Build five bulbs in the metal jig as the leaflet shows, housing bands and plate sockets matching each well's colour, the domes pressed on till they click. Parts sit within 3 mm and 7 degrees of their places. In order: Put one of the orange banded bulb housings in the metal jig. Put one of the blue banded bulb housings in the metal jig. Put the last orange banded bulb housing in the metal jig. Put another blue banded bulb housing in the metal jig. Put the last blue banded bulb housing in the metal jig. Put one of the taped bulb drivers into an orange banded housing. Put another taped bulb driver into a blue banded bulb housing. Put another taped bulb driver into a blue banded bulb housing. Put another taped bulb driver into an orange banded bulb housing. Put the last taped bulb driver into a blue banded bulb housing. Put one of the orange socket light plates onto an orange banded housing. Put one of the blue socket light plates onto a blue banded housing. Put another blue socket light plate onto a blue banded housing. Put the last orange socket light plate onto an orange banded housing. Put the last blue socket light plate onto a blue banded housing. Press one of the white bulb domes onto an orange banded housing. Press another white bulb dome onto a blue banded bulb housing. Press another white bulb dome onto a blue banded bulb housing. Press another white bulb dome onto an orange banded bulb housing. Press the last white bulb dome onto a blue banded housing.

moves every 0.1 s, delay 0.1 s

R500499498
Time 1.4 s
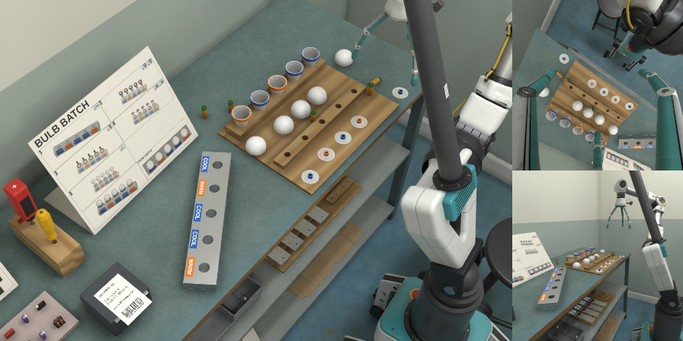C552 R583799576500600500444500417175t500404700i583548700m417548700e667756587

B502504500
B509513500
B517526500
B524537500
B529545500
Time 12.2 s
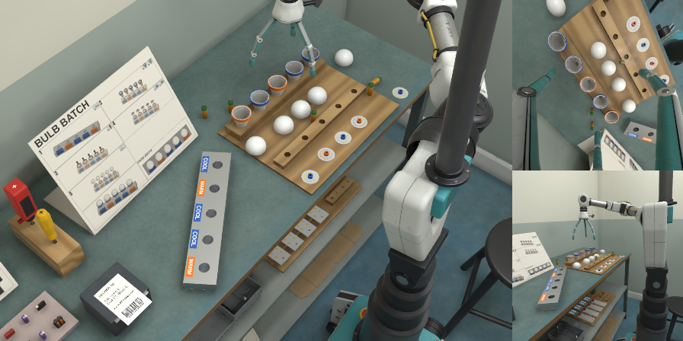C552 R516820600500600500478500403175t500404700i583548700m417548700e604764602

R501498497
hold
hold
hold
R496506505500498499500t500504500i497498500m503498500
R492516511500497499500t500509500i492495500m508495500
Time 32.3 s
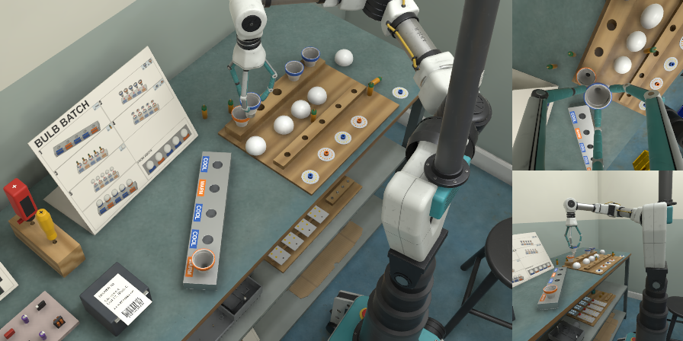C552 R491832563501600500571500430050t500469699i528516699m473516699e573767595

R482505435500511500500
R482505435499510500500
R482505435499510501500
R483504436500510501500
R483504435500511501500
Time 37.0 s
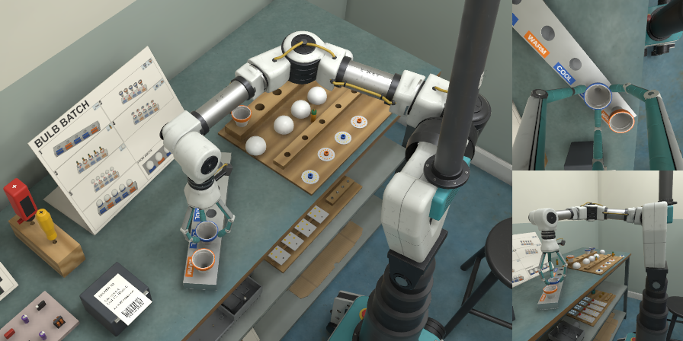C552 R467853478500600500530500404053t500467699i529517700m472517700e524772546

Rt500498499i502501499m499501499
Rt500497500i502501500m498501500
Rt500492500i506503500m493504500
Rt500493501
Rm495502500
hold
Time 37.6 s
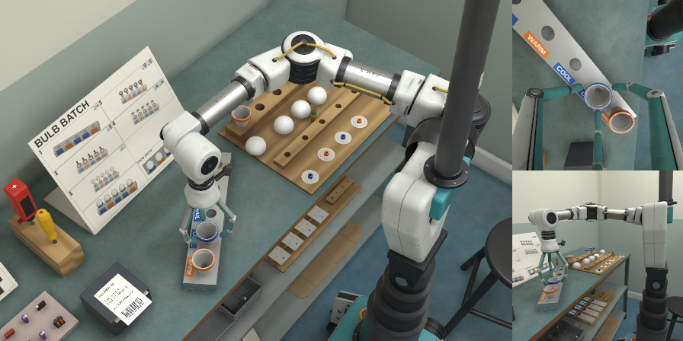C552 R467853478500600500530500404069t500459699i535520699m465521699e524773546

R500493500
R501483500
R503478512500499500500
R507482530500498500500
R510488549500497500500
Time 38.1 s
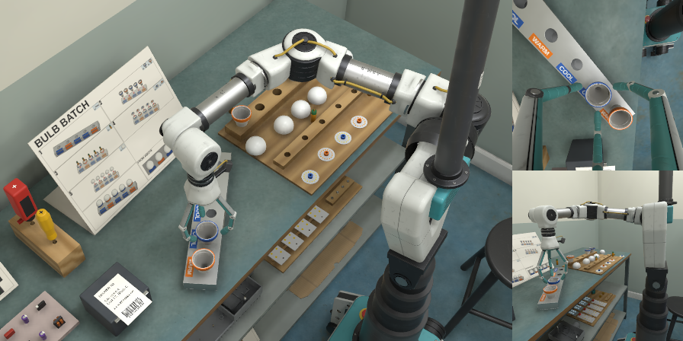C552 R467848480500600500530500405070t500458699i536521699m464521699e526770550

R513493560500496500500
R514495563500496499500
R514495564500496499500
R514496564500496499500
R514496563500496500500
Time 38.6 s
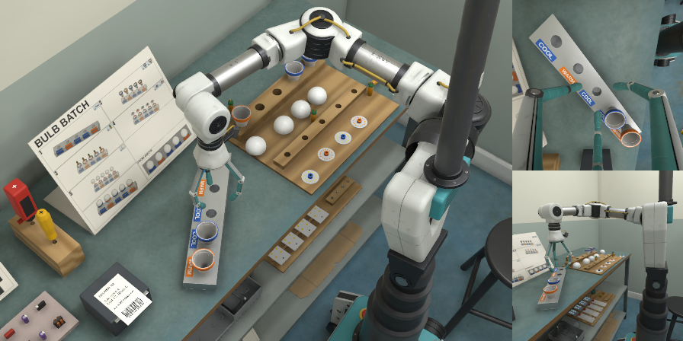C552 R472845506500600499535499406070t500458699i536521699m464521699e539769569

R514496563501496500500
R514495563501496500500
R513495563501496500500
R513496563501496499500
R514496563501496499500
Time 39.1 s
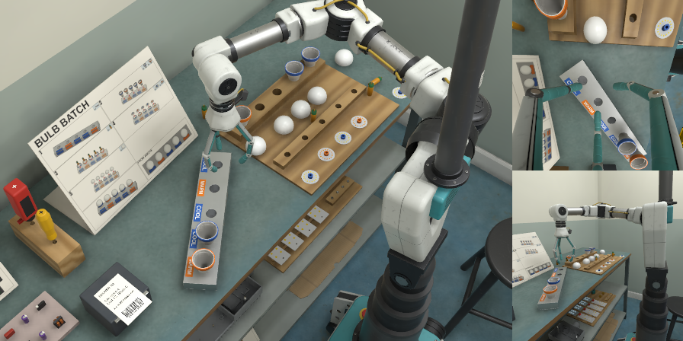C552 R478844534500600499541500409070t500458699i536521699m464521699e554769584

R514496563500496499500
R514495563500496500500e534500521
R513495563500496500500e532499518
R513496559501496500500
R512498554501496500500
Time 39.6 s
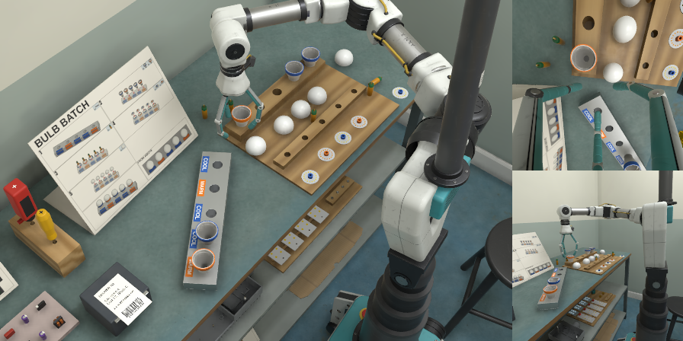C552 R483842562500600499547499411070t500458699i536521699m464521699e568770593

R509501541501497500500
R506506525
R503508511
R501506503
hold
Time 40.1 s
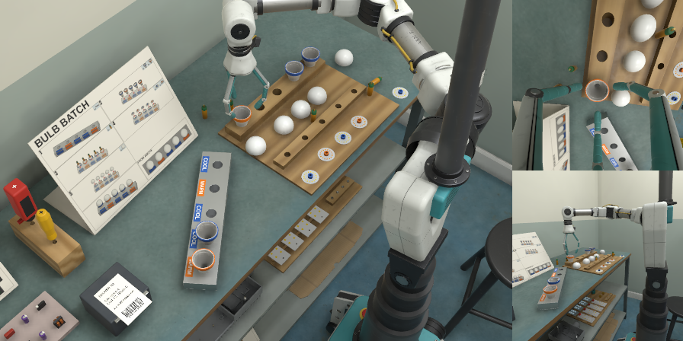C552 R486844576500600499549499413070t500458699i536521699m464521699e573771595

R500500499
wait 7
R500498498
hold
hold
R501507497
R501515497
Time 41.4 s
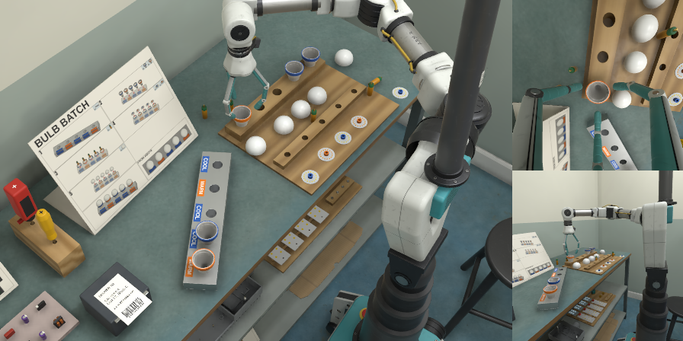C552 R486845576500600500549500413070t500458699i536521699m464521699e573771595

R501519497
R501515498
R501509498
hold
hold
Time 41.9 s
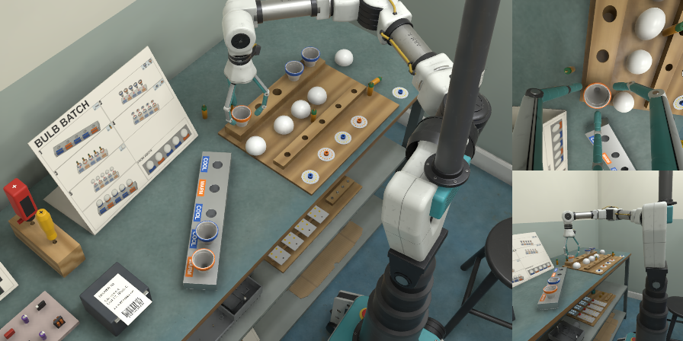C552 R486851576501600500549500413070t500458699i536521699m464521699e573774596

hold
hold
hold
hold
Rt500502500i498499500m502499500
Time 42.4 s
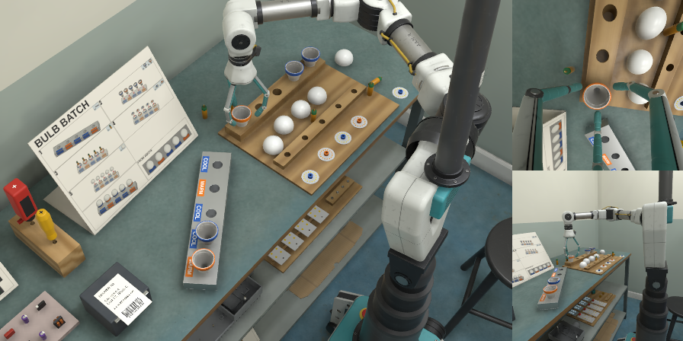C552 R486852576500600500549500413070t500458699i536521699m464521699e573774596

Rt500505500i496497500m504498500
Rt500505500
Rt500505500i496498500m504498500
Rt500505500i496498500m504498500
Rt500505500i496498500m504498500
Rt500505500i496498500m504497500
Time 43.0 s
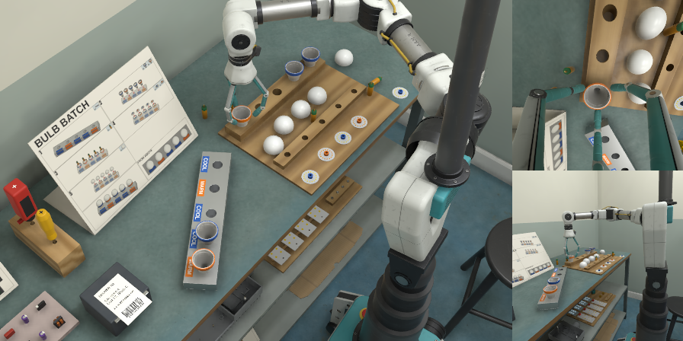C552 R486852576500600500549500413056t500466699i530517700m470518699e573774596

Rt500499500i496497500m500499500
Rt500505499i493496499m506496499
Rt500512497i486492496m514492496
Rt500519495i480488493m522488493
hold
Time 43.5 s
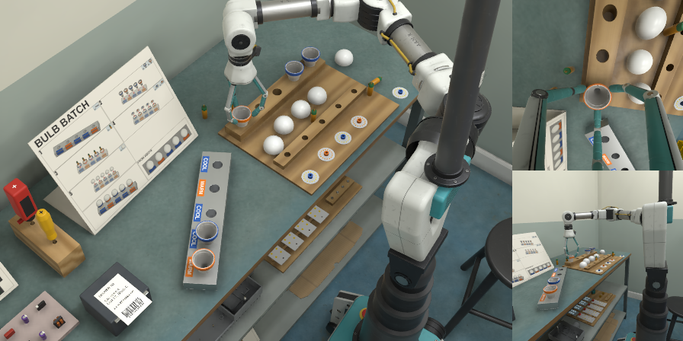C552 R486852576500600500549500413051t500468699i527516699m472516699e573774596

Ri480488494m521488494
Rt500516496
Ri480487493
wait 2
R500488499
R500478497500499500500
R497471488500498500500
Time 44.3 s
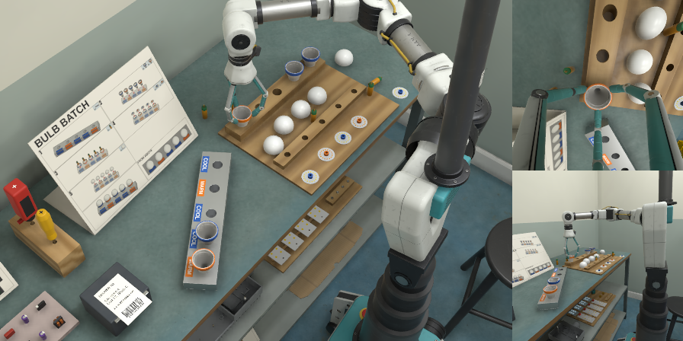C552 R486850576500600500549500413050t500469699i527516699m473517699e573773596

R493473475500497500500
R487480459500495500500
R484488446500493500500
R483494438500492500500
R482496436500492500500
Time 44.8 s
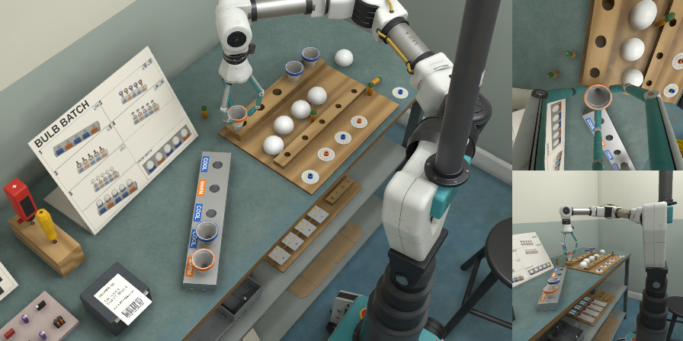C552 R482842562500600500555500417050t500469699i527516699m473517699e564770591

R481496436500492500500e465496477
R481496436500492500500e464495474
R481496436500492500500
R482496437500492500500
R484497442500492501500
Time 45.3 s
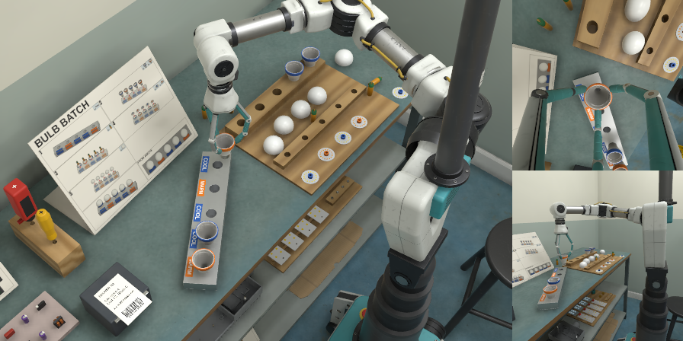C552 R474840535501600500565500424050t500469699i527516699m473517699e548768579

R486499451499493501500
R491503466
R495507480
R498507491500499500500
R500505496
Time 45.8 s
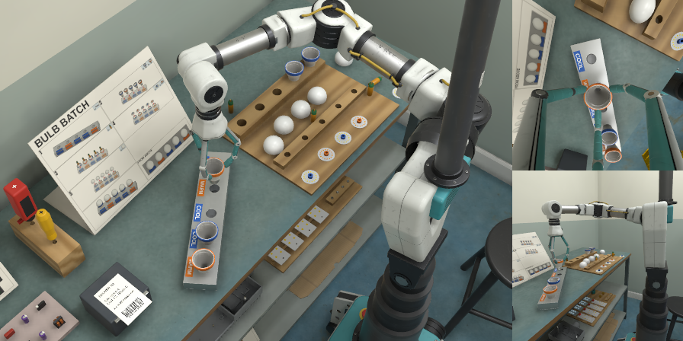C552 R469842518500600499570499429050t500469699i527516699m473517699e541769572

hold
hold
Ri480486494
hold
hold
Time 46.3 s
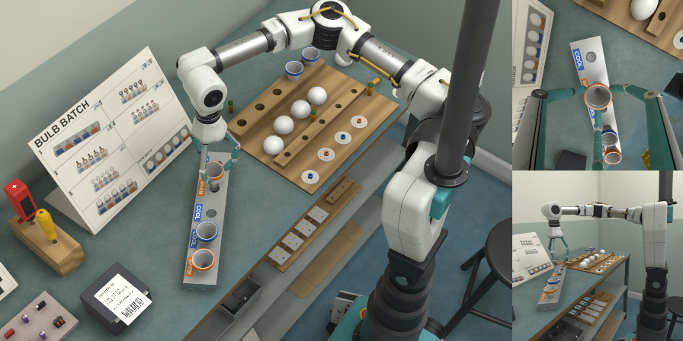C552 R469843518500600499571499429050t500469699i528516699m473517699e541769571

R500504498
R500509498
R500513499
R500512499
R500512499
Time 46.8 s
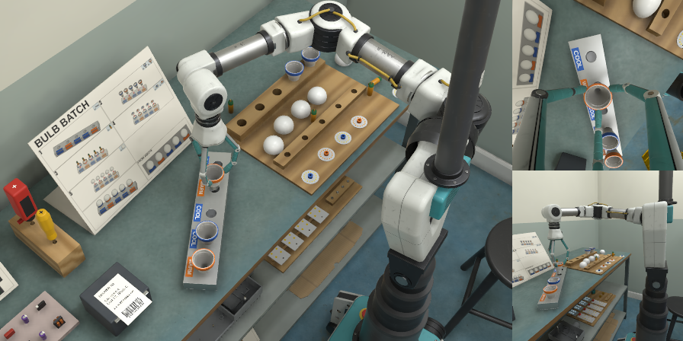C552 R469847518500600499571499429050t500469699i528515699m473518699e540771571

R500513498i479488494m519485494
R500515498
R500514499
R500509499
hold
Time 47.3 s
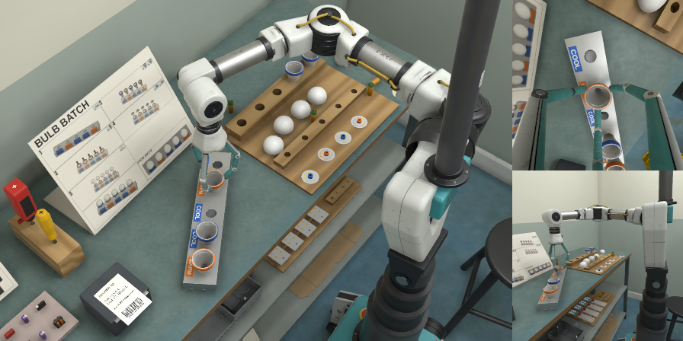C552 R469852518500600499571499429050t500469699i527516699m472516699e540774571

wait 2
Rt500512498i485490496m515490496
Rt500504499i495497499m505497499
Rt500499500i501500500m499500500
Rt500499500i501501500m499501500
Rt500499500i501501500m499501500
Rt500498500i502501500m498501500
Rt500494500i505503500m495502500
Rt500492500i506503500m494503500
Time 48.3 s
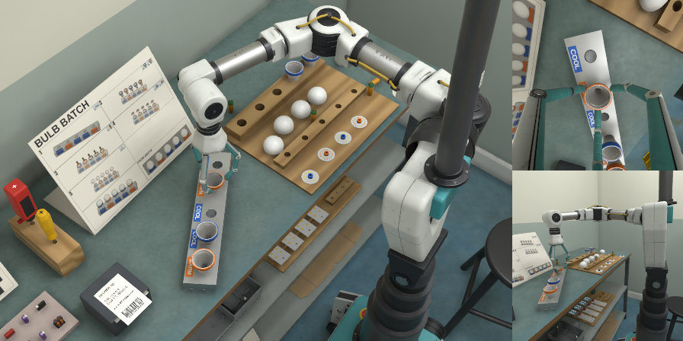C552 R469853518500600499571499429059t500464699i531518699m469518699e540774571

hold
Ri503501500
R501498499m499501501
R501488499t500500501
R503477502
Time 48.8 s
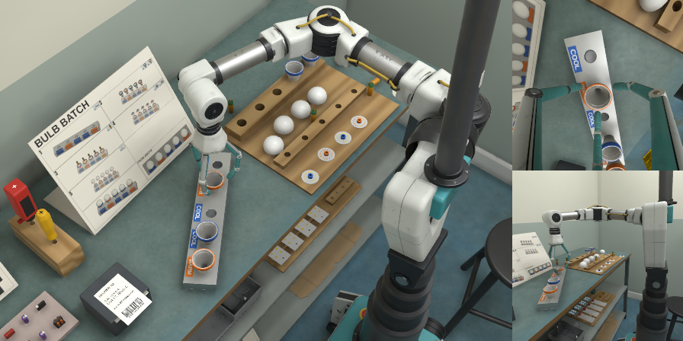C552 R469852518500600499571499429071t500458699i536521699m464521700e540774572

R510473517500503500500
R519478535501505500500
R528486550500507500500
R532492557500508500500
R533495560500508500500
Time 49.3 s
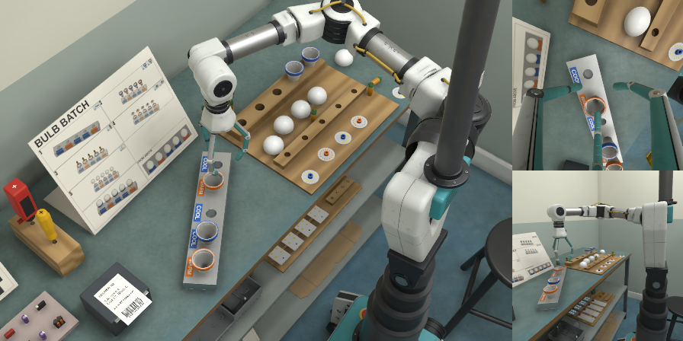C552 R477844533500600500565500424071t500458700i536521699m464521700e552770582

R533497560500508499500e548497532
R533497560500508499500e548499529
R534497559500508499500
R534497560501508499500
R534497560501508500500
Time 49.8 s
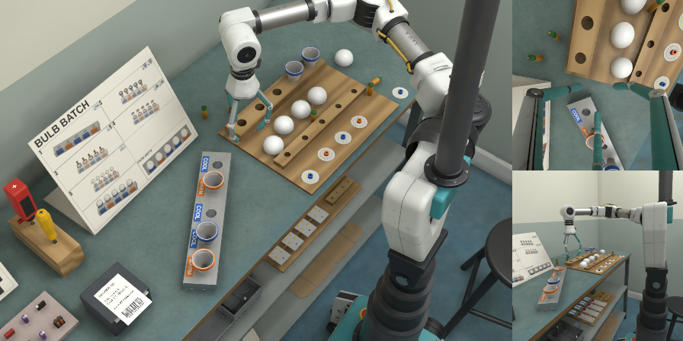C552 R491843560500600499556499417071t500458700i536521699m464521700e573770595

R533497560501508500500
R533497560500509499500
R533497561500509499500
R533497561501509499500e541500509
R534497560501508500500
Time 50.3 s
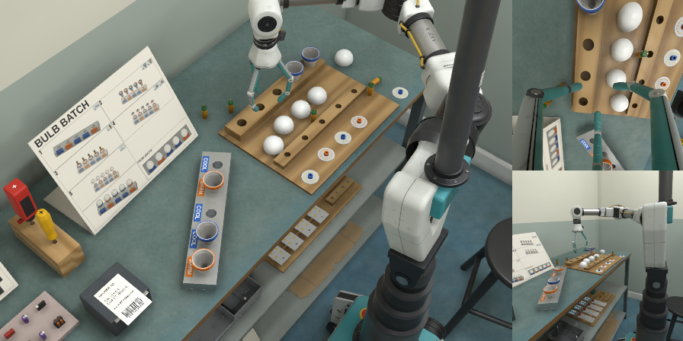C552 R505843587500600499545499411071t500458700i536521699m464521700e592771602

R534496560501508500500
R534497560500508500500
R533498559500508500500
R531498555501508499500
R527500547501507499500
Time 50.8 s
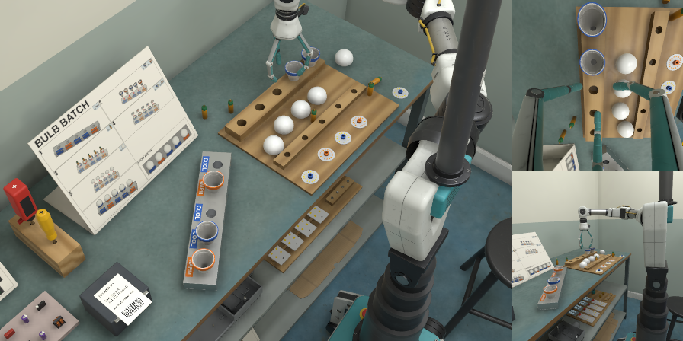C552 R519842613500600499534499406071t500458700i536521699m464521700e607772604

R519504533
R511508518
R504507507501501500500
R501504501
hold
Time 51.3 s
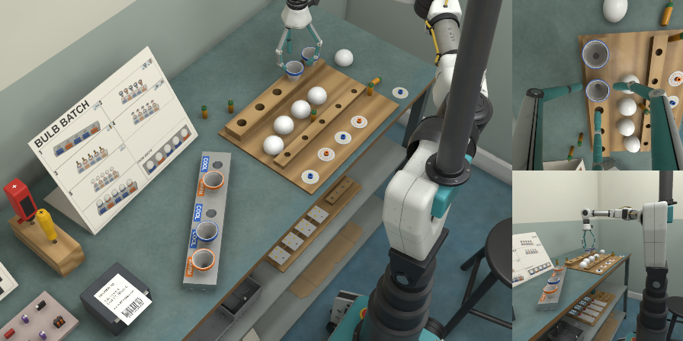C552 R523845622501600500530499404071t500458700i536521699m464521700e611774604

hold
hold
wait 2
R501507499
R502515498
R503519498
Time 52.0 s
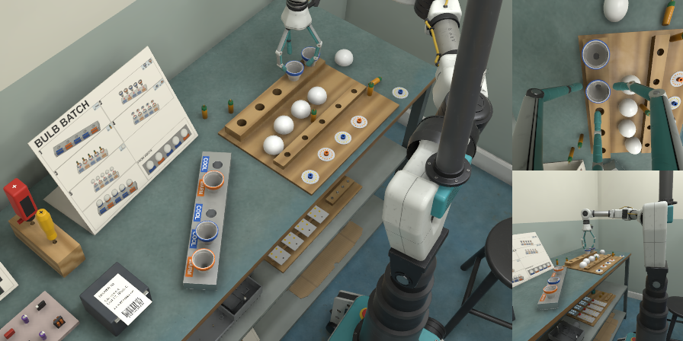C552 R524847622501600500530500404071t500458700i536521699m464521700e611775604

R502516498
R501509499
R501504499
hold
hold
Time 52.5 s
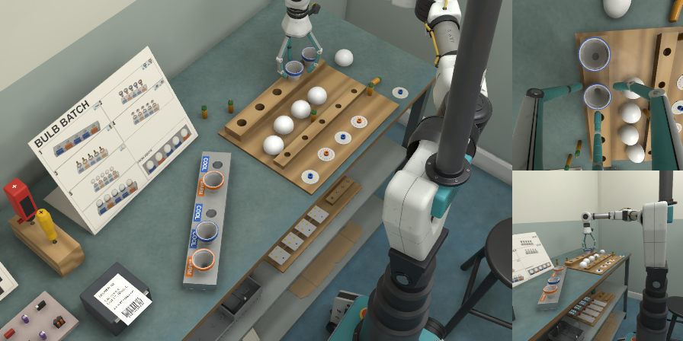C552 R524852622501600500530500404071t500458700i536521699m464521700e611777604

hold
Rt500503500i498499501m503498500
Rt500505500i496498501m505497500
Rt500506500
Rt500506500i495497500m505497500
Rt500506500i495497500m505497500
Rt500506500i495497500m505497500
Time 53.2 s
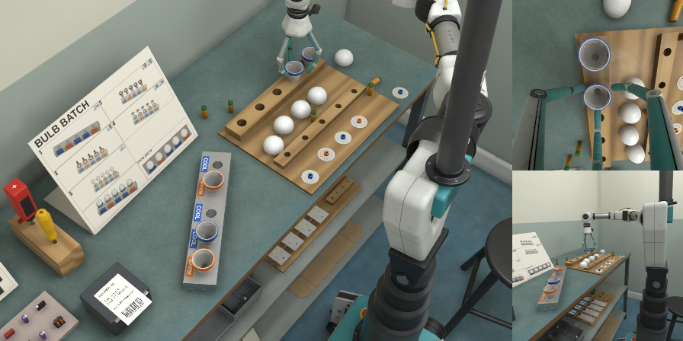C552 R524852622501600500530500404057t500466700i531518700m470518700e611777604

Rt500501500i495497500m501499500
Rt500504499i495497499m505497499
Rt500511497i488493496m513492496
Rt500517496i481489494m521488494
Rt500518495i478488493m523487493
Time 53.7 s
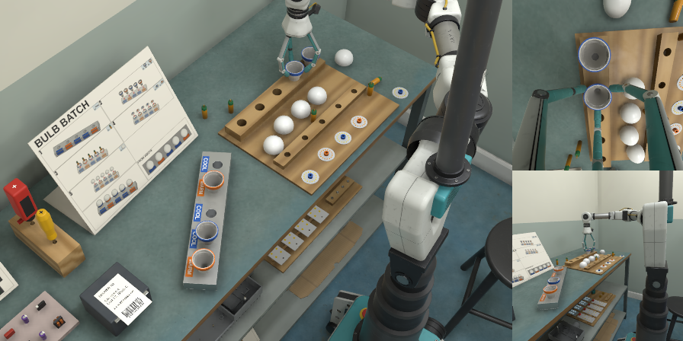C552 R524852622501600500529500404051t500469699i528516700m472517700e611777604

hold
Rm523486493
Ri479487493
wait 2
R500488498
R499477497e500491499
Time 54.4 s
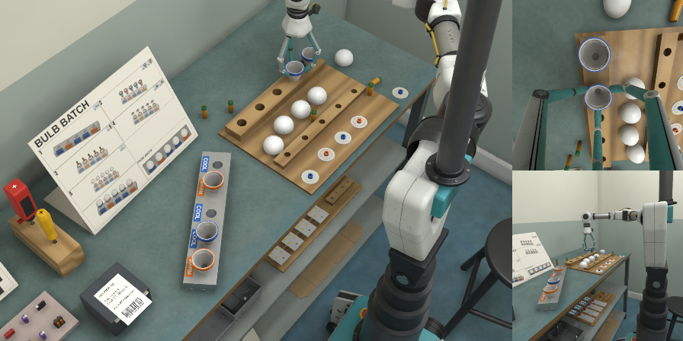C552 R524851622501600500529500404050t500471699i527516699m472517700e611776604

R495470487500499500500
R489471474
R482479459500498500500
R476486448500498500500
R473490441500498500500
